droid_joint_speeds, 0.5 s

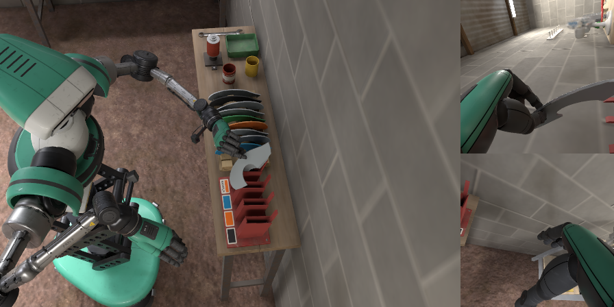R joints 32 108 9 126 99 -84 47, 369 -331 1249, 0 0 -100, 98 -21 0, 96, tips 15 -12 123, 21 106 124, 4 106 125, -13 107 122, -28 104 102. L joints 45 47 -48 108 -44 8 53, 572 31 1119, 88 -41 -24, 22 80 -57, 0, tips 15 -39 124, 16 -54 125, 6 -45 63, -10 -42 56, -22 -42 51. Torso joints 300. Base. Camera 523 -739 2384, 0 52 -85, 100 5 4

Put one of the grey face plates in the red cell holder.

[0.00, 0.00, 0.01, 0.00, 0.00, 0.00, 0.00, 0.00, 0.000, 0.000, 0.000, 0.000, 0.000, 0.000, 0.000, 0.000, 0.000, 0.000, 0.000, 0.000, 0.000, 0.000, 0.000, 1.09, -0.64, -1.23, -0.34, 0.91, -1.40, -0.99, 1.00, 0.000, 0.000, 0.000, 0.000, 0.000, 0.000, 0.000, 0.000, 0.000, 0.000, 0.000, 0.000, 0.000, 0.000, 0.000, 0.000, 0.000, 0.000, 0.000]
